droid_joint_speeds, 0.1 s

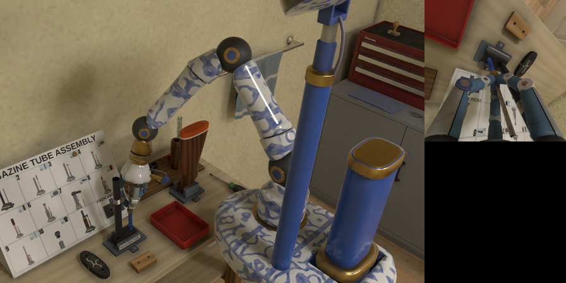R joints 0 35 38 115 -18 30 -44, 415 275 140, 0 24 -97, 0 97 24, 2, tips 0 -9 145, 8 5 145, -8 4 145. Torso joints 568. Base. Camera -488 926 1095, 56 -62 -54, -71 -70 7

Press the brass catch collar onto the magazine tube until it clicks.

[0.02, 0.01, -0.01, 0.02, -0.01, -0.02, -0.01, 1.00, 0.000, 0.000, 0.000, 0.000, 0.000, 0.000, 0.011, 0.003, -0.008, 0.000, 0.000, 0.000, 0.00]
